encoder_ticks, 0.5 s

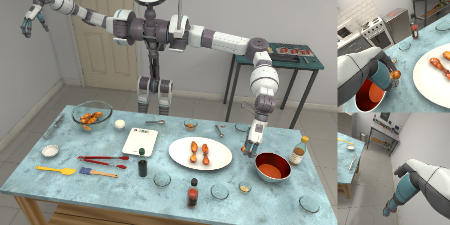R joints 111 131 -67 116 94 -86 5, 192 -740 449, 1 0 -100, 94 -34 1, 119, tips 21 -14 152, 30 130 154, 6 130 155. L joints 86 85 -91 84 97 -42 0, 626 684 136, -3 -12 -99, -100 -4 3, 29, tips 21 -33 153, 30 -82 154, 5 -83 155. Torso joints 561. Base. Camera 1605 469 1060, -78 -16 -61, -22 97 3
3310,3536,1289,3367,3122,1075,2100,119,21,-14,152,30,130,154,6,130,155,3029,3013,1016,3004,3154,1572,2050,29,21,-33,153,30,-82,154,5,-83,155,561,0,0,2048

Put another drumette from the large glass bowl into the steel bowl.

3311,3537,1289,3366,3122,1075,2099,119,21,-14,152,30,130,154,6,130,155,3000,2946,994,2760,3330,1591,1848,14,21,-41,151,30,-77,153,6,-80,153,561,0,0,2048
